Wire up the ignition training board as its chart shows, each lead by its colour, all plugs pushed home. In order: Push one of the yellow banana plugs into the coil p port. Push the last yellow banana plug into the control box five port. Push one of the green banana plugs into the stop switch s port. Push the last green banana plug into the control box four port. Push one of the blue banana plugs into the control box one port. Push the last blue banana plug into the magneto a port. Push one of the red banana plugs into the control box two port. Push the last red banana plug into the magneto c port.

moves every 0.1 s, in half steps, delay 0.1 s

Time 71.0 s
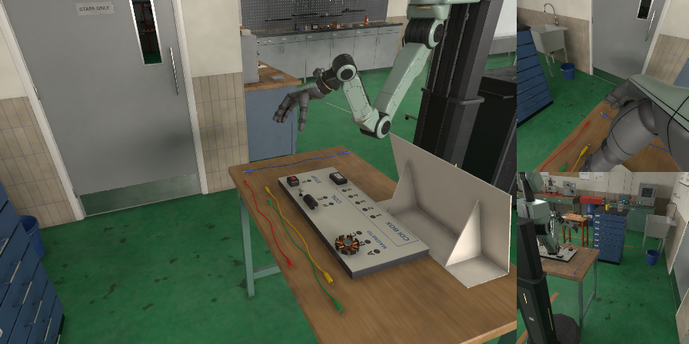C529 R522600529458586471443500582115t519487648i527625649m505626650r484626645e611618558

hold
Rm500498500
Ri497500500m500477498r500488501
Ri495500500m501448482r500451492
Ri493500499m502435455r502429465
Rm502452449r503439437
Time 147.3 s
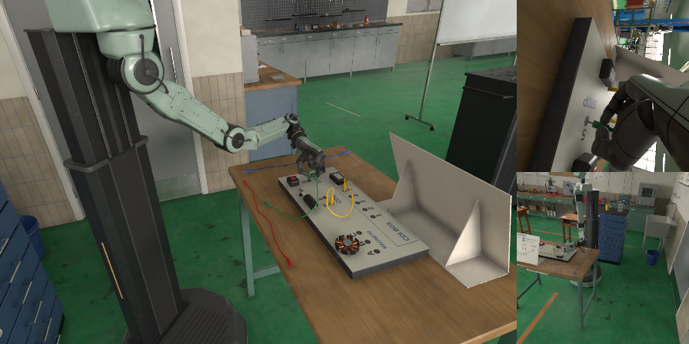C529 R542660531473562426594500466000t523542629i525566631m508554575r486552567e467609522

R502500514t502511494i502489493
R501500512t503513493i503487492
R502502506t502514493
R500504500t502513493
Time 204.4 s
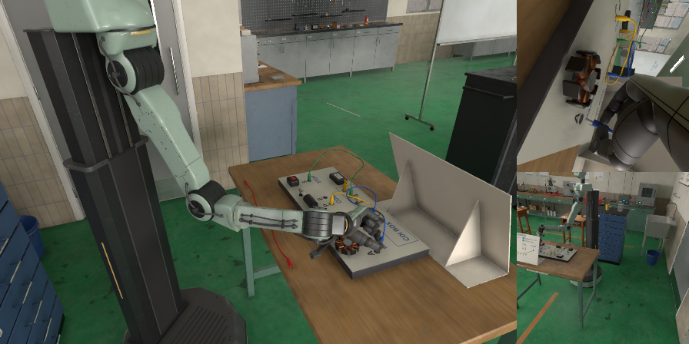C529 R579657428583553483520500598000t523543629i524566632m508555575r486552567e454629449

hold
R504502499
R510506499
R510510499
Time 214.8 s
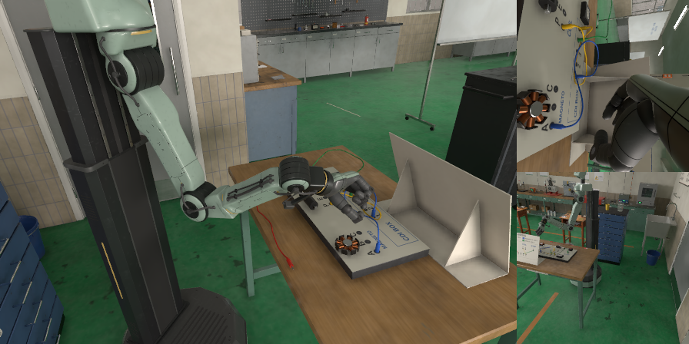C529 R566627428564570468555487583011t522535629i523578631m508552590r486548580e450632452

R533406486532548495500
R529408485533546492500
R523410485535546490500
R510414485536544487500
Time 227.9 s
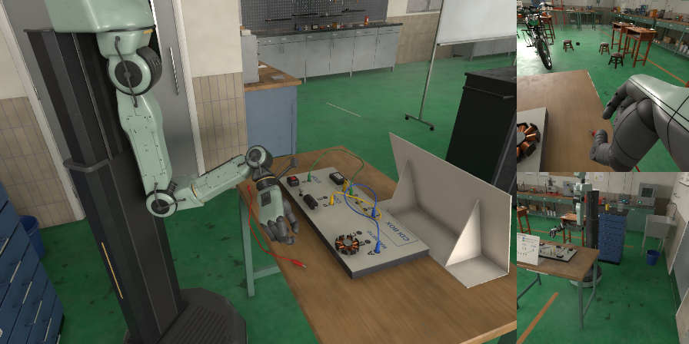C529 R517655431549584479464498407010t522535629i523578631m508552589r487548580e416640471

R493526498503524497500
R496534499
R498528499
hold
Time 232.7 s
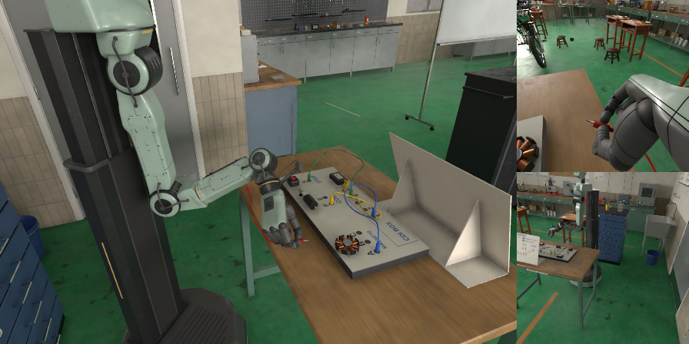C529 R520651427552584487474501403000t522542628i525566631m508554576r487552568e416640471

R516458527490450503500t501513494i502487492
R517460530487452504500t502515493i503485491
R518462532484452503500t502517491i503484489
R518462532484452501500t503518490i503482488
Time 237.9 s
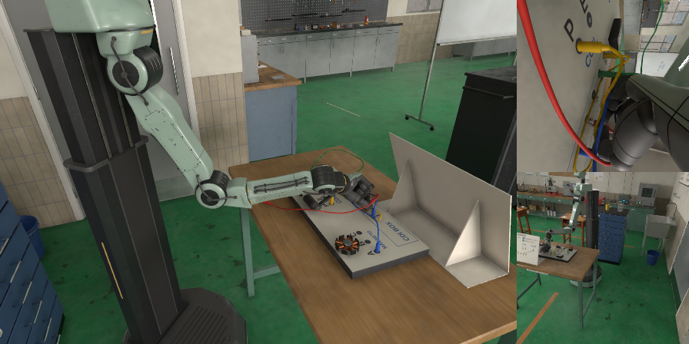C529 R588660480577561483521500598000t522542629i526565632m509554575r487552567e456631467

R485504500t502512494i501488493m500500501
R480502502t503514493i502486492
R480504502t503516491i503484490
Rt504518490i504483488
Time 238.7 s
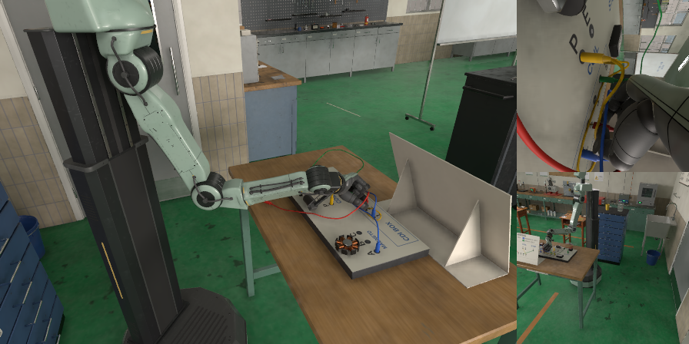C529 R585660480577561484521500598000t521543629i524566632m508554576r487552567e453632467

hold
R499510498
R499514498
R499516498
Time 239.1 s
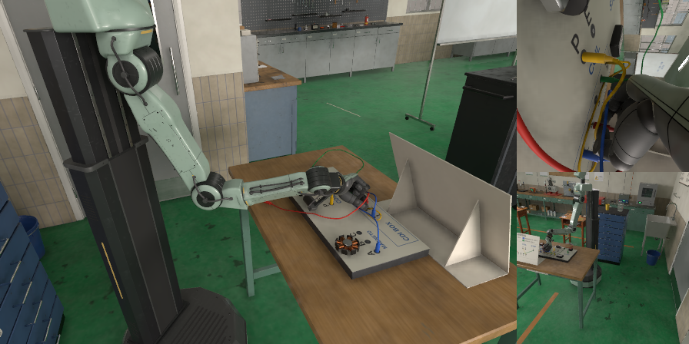C529 R585661480577561484521500598000t521543629i524566632m508554576r487552567e453632467

R499518498
R499518498
hold
hold
R499508498t504519490i504482488m500500501r500499501
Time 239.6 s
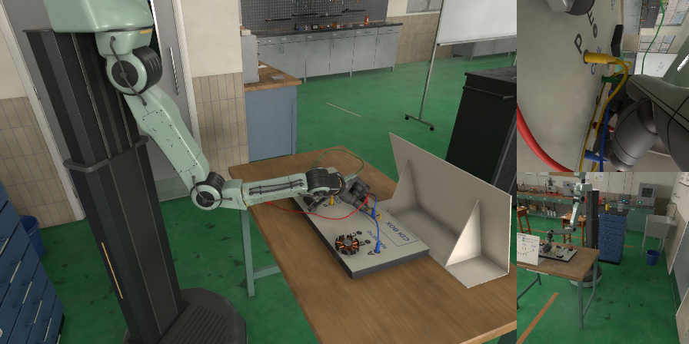C529 R585662480578561484521499598000t521543629i524566632m508554576r487552567e453632467

R499500498t502511494i502491493m500499506r500498505
R501492496500500508500t501501498i500502497m499501509r500495509
R505484494501500512500t501498499i500506498m499499511r500497509
R507476494503500512500t501497500i500506499r500499508
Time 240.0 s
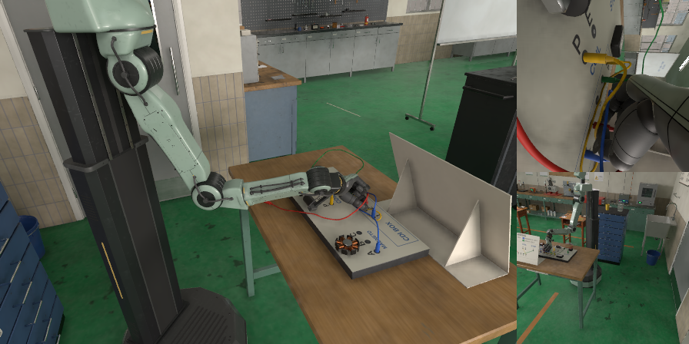C529 R585661480575564484521500598000t522543628i524568631m508554583r487548573e455631467

R503478495503500512500i499505500m500499505
R501488498500500508500i499502500
Ri499500500
Ri500499500m500500501
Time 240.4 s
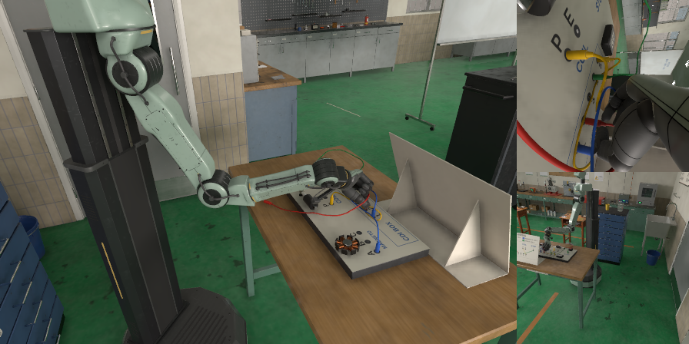C529 R586658479570569485521500598003t523541629i524574631m508553589r487548579e459630466

Rt499502500i500498500
Rt500505500i501495500
hold
Rt500504500i500495500
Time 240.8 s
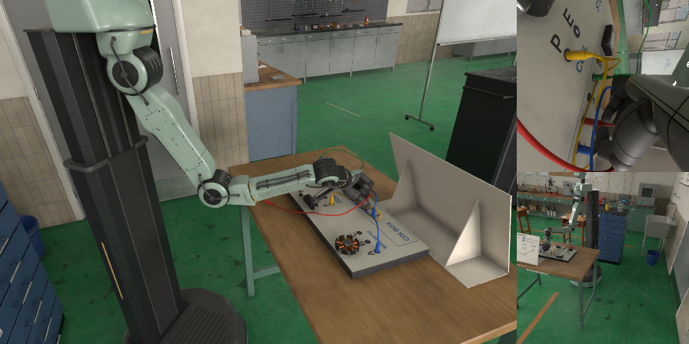C529 R586658479570569485521500598000t522543629i524570631m508553589r487548579e459630466

Rt500503500i500500499
Rt500503500
Rt500502498i501495498m500500499
Rt501509494i502488494m500500497r500501497
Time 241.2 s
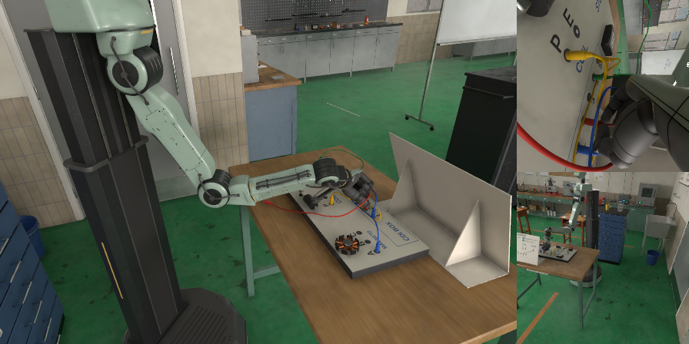C529 R586658479570569485521500598000t522546629i524570631m508553590r487548579e459630466

Rt502515490i503482490m500500496r500500496
Rt503518489i504481489m500500496
Rm500500496r500500497
Rm500500496r500500497
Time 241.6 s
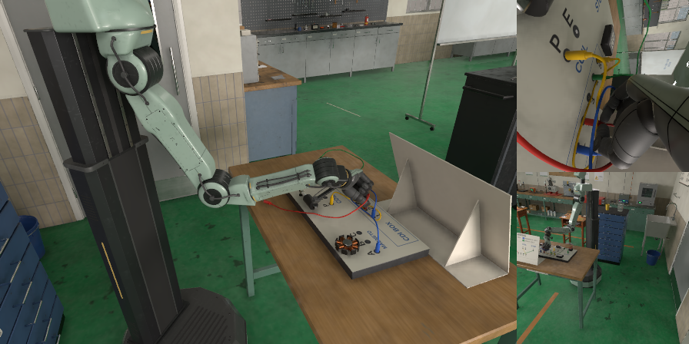C529 R586658479570569485521500598000t522545629i525569631m508553585r487548576e459630466

R501502498i504481488m500500496r500500497
R501508498m500500496r500501497
R499514496m500500496r500501497
R499520496
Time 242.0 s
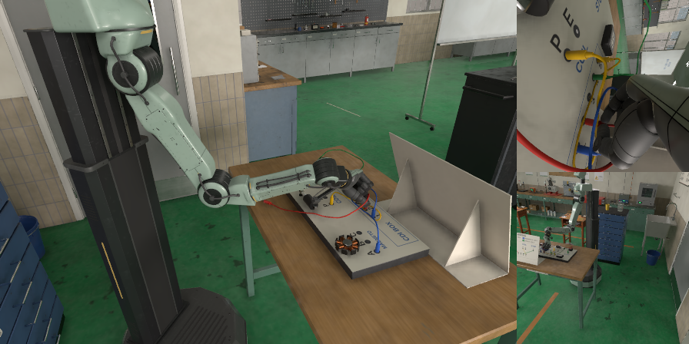C529 R586658479571569485521500598000t522546629i524569631m508553580r487549572e458630466

R501526498m500501497r500501497
R499530498
R499530498
Rm500500499r500502498
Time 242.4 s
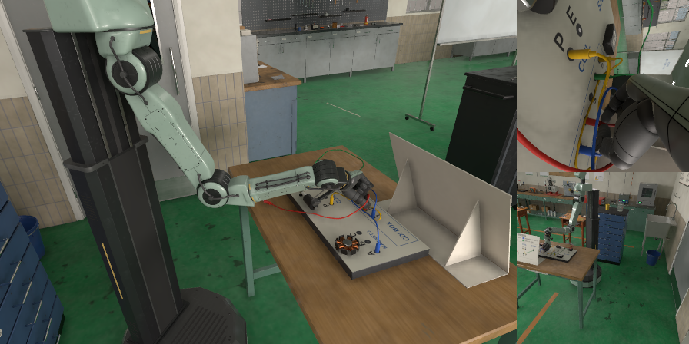C529 R586659479571569485521499598000t521546628i524569631m508554577r487550569e458630466

R497526497
hold
hold
R499524498499514502500
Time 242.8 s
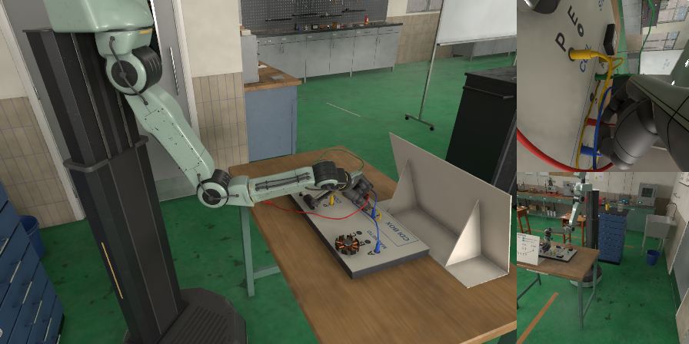C529 R586659479571569485521499598000t520546628i524569631m508554576r487552567e458630466

R498524499499530502500
R498524499499536502500
R498524499499534502500
R498524499499528502500
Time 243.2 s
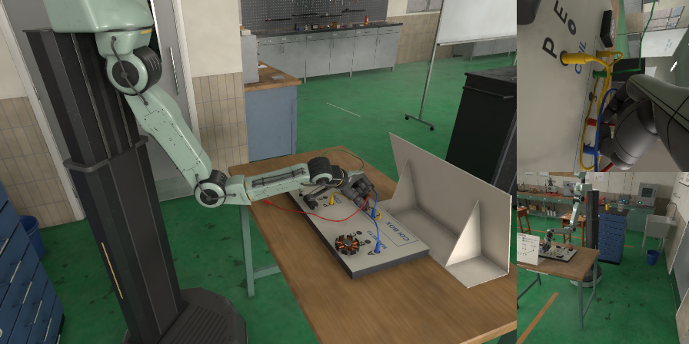C529 R586660479566569470542499591000t520546628i524569631m508554576r487552567e454632470

R497524497499518502500
R497524497499496502500
R496524495499474502500
R498524494499464502500
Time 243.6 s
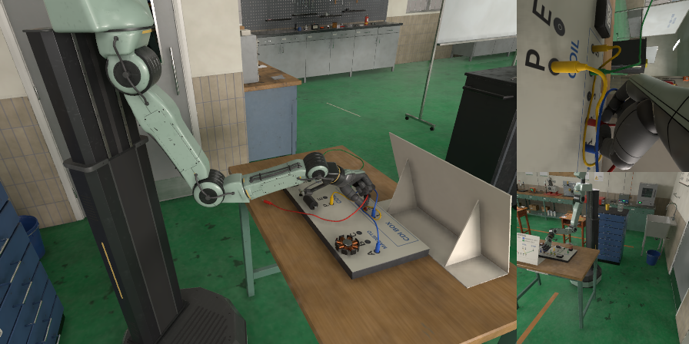C529 R586660479564569467546499589000t520546628i524569631m508554576r487552567e454632470

R498524494499464502500
R498522494499464502500
R498522494499470502500
R499522496
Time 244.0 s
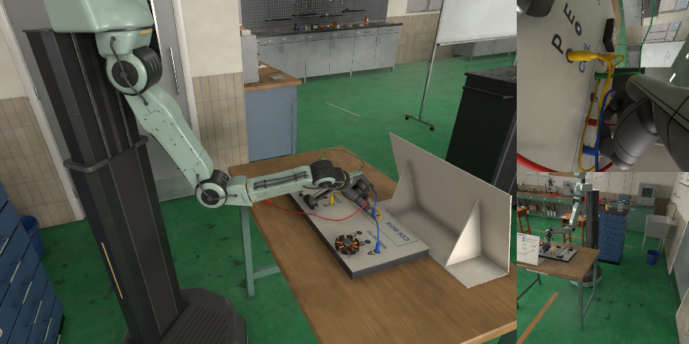C529 R586660479571569485521499598000t520546628i524569631m508554576r487552567e459630466

R499522496501502502500
R499520496501506502500
hold
hold
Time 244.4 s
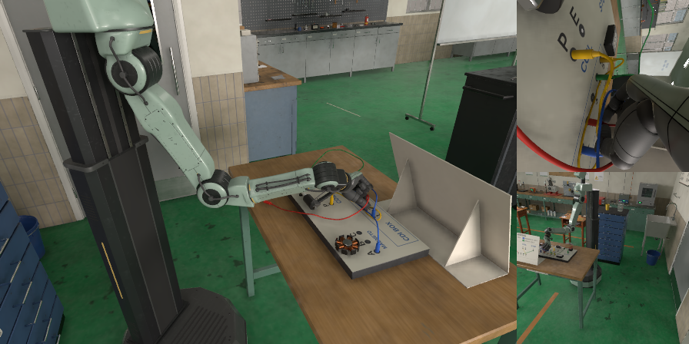C529 R586660479571569486521499598000t520546628i524569631m508554576r487552567e458630466

R499510498
R500500500i504481489
R502498499499500502500t504512493i503487492m500500503r500498503
R499496498t502501498i501498497m500498508r500498506
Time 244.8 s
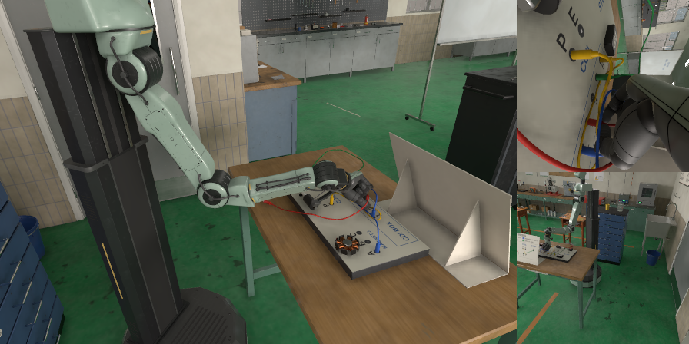C529 R586659479570569485521499598000t521546628i524568631m508554576r487552567e459630466

R498494499t501493501i499506500m500499509r500497510
Rt501491501i499507500m500500507r500500508
R500496500t500491501i498507501m500501507r500499506
Rt500493500i499503500m500500505r500499504
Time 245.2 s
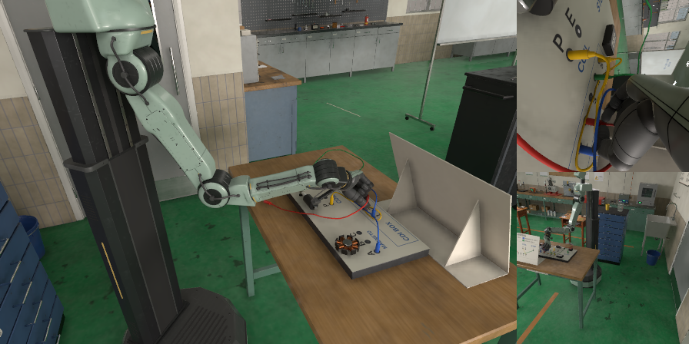C529 R586659479570570485521500598005t522540629i524574631m508553585r487550577e459630466

Rm500500504
Ri500499500m500500503
hold
hold
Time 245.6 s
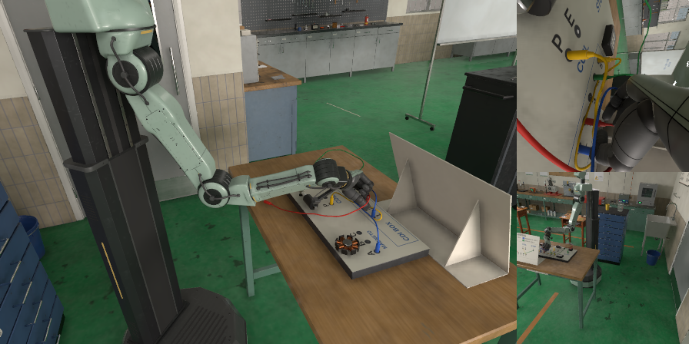C529 R586658479570570485521500598010t522535628i523576631m508552590r487548580e459630466

Rt500500501
R499506504499500498500
R499518511498500494500t500501501m499501500
R497526511498500492500t500501500
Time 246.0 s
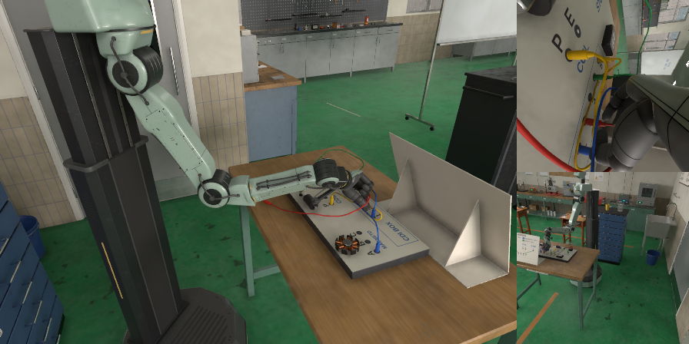C529 R586659480571569485521500598009t522535629i524575631m508552591r487548580e457630467

R498526507497500490500t500502500
R501522502500500492500m500500499
R500522500t500501500
R495516497t500501499
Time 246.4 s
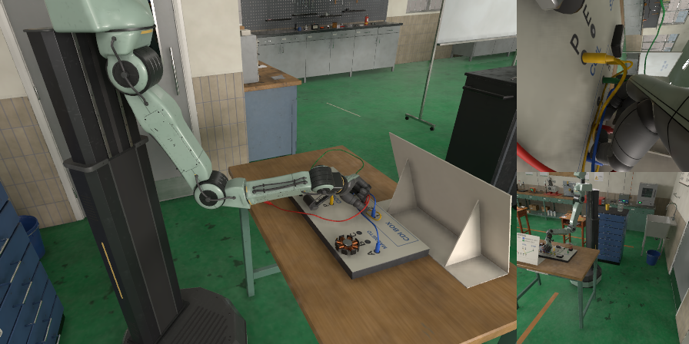C529 R586664481575564484521500598008t522537629i524575631m507553590r487548580e455632467

R493508496
R488506493
R481504491t502500500
R478502490i500499499
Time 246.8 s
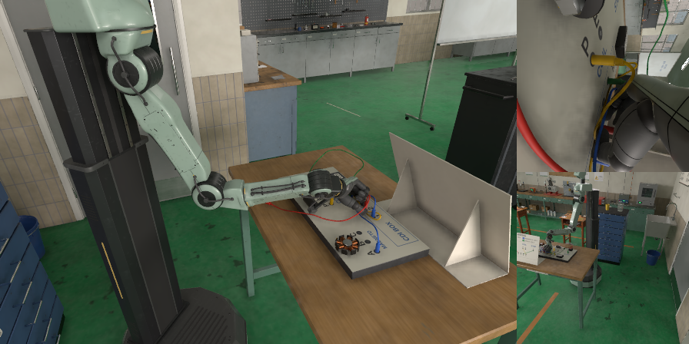C529 R584665480575564484521499598007t522538628i523576631m508553590r487548580e452633467

R478502488
R482498489
R488492493499500502500i500498499
R497484497500500506500
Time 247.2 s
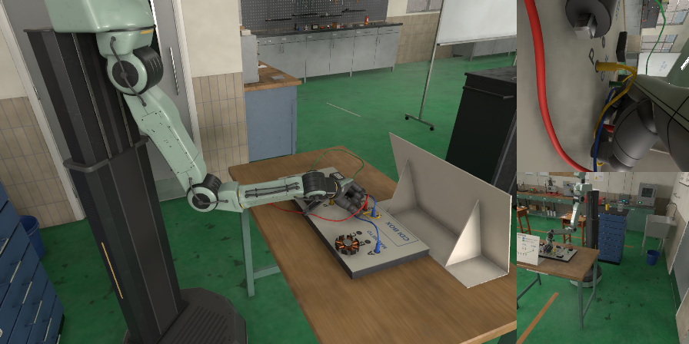C529 R580665478575565484521500598007t522538628i524576630m508553590r487548580e449634467

R508472500502500508500
R520470503502500508500i500500501
R526476505502500506500
R526486505501500504500
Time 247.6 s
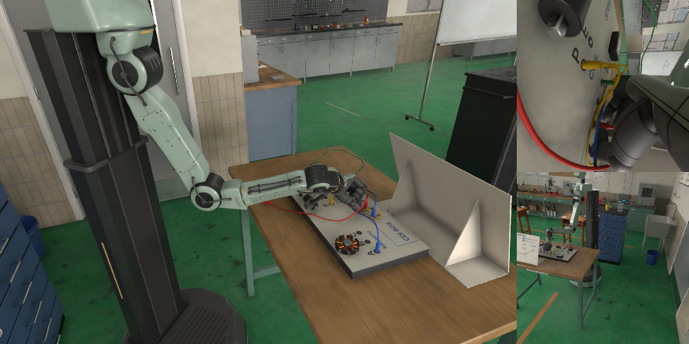C529 R582660478571569485521500598006t523538628i524575631m508553589r487548580e455631466

R520494504
R511498503
hold
Rt499499501
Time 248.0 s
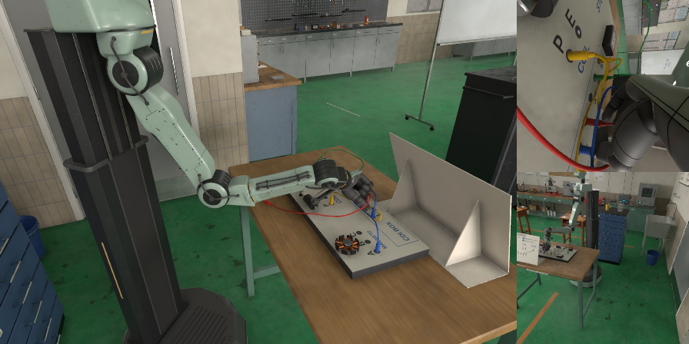C529 R586658479570570485521500598006t523538628i524575631m508553589r487548580e458630466

hold
hold
Rt500503500i500496500
Rt500505500i500494500
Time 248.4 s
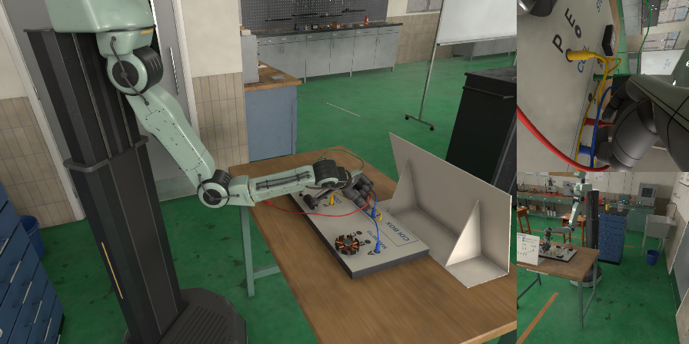C529 R586658479570569485521500598006t522538629i524575631m508553589r487548580e458630466

R502500499i501494500
Rt500503500i501494500
Rt500503500i500499499
R500500500
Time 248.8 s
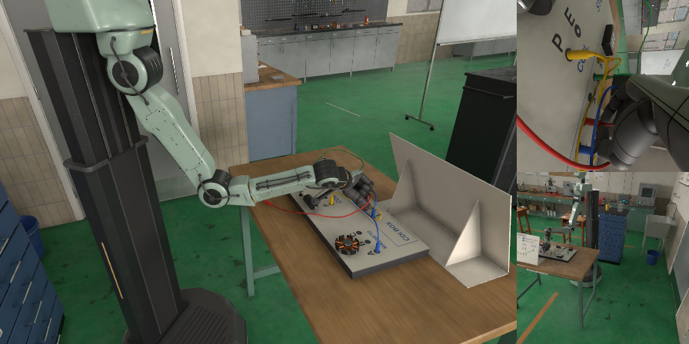C529 R586658479570569485521500598000t522543629i524569632m508553589r487548580e459630466

Rt500504500
Rt500504500
Rt500504500
Rt500505499
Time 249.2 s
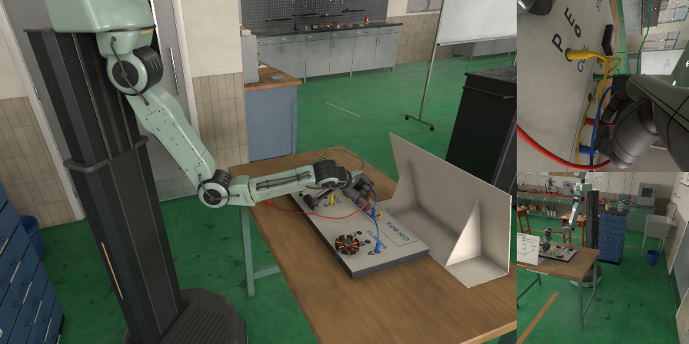C529 R586658479570569485521500598000t522546629i524570631m508553589r487548580e459630466

Rt500505499
Rt500505499
Rt501506496i501493497m500500499r500500498
Rt503513492i503486493m500500496r500500496
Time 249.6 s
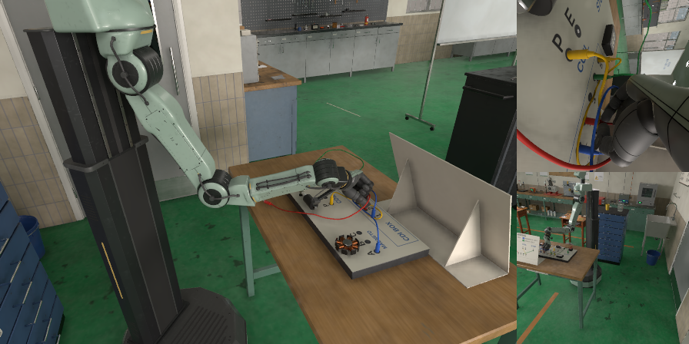C529 R586658479570569485521500598000t522548630i524571631m508553589r487548580e458630466

R500504500t503519488i504481489
R499510498m500500496r500500496
R499516496m500500496r500500497
R499522498i504481489r500500497
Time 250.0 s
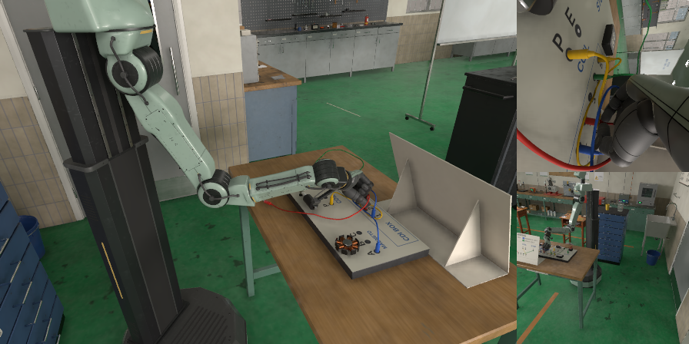C529 R586658479571569485521499598000t521548629i524571631m508553584r487548575e458630466

R499524498m500500496r500500497
R499526498m500500496r500501497
R499526498
Rm501500497r500501497
